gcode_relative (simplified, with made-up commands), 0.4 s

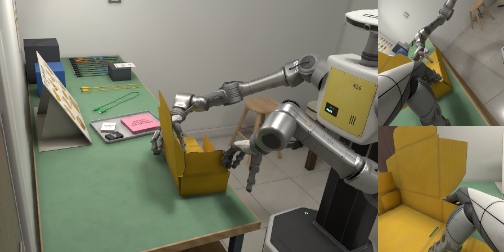R 761 -185 832, 8 70 -70, 98 8 20, 98, tips 10 -1 134, 25 116 134, 7 110 135, -11 111 131. L 690 147 914, 12 -2 -99, 10 100 -1, 104, tips 9 10 133, 25 -111 135, 7 -112 135, -11 -114 131. Base. Camera 1268 854 1510, -43 -79 -44, -89 45 7

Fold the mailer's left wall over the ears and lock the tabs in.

T1 G91 G1 X-0.2 Y0.0 Z0.2 A0.0 B0.0 C0.0 S100.2
T2 G91 G1 X4.3 Y-3.3 Z1.5 A0.3 B-0.4 C0.2 S103.7
T2 M100 (middle) -1.2 -0.8 0.6
